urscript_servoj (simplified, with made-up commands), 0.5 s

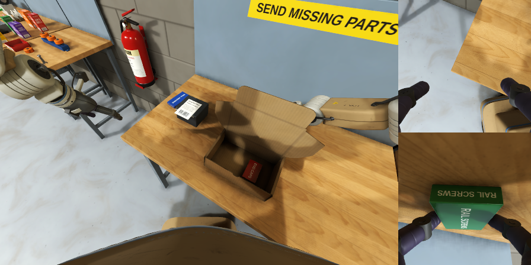R joints 83 33 -125 67 -10 -12 24, 631 -296 17, 69 16 -70, -23 97 0, 52, tips 0 -35 146, 0 34 147. L joints 123 52 -124 115 -59 -6 -127, 459 332 178, 42 -6 -91, -13 -99 0, 83, tips 0 50 147, 0 -50 147. Torso joints 499. Base. Head 0 53. Camera 97 0 560, 60 0 -80, 0 -100 0
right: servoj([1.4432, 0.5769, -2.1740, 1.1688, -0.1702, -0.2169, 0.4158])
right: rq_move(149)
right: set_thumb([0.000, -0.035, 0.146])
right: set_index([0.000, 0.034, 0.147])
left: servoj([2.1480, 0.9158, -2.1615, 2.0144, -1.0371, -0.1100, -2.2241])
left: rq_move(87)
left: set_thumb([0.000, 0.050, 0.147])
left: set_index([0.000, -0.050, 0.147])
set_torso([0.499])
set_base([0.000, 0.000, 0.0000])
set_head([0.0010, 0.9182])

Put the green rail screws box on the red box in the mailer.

right: servoj([1.4681, 0.6207, -2.1567, 1.2442, -0.1935, -0.2473, 0.4025])
right: rq_move(185)
right: set_thumb([0.000, -0.023, 0.144])
right: set_index([0.000, 0.018, 0.143])
left: servoj([2.1486, 0.9162, -2.1614, 2.0157, -1.0375, -0.1103, -2.2234])
set_base([0.000, 0.000, 0.0002])
